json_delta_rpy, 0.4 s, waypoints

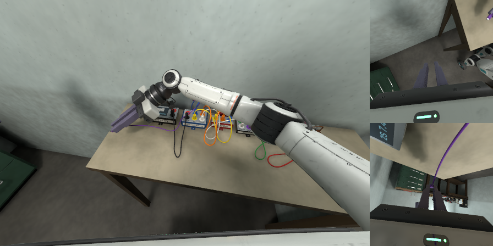R 455 228 965, -27 82 -50, -95 -31 0, 12. L 424 548 1048, 15 -7 -99, -43 -90 0, 21. Base. Head -2 50. Camera 147 -3 1337, 65 -3 -76, -4 -100 0

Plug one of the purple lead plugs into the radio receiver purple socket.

{"right": {"position": {"x": -22.6, "y": 53.5, "z": 93.2}, "rotation": {"roll": 1.1, "pitch": 0.0, "yaw": -10.8}, "grip": 0.00}, "left": {"position": {"x": 0.1, "y": -0.1, "z": 0.4}}}
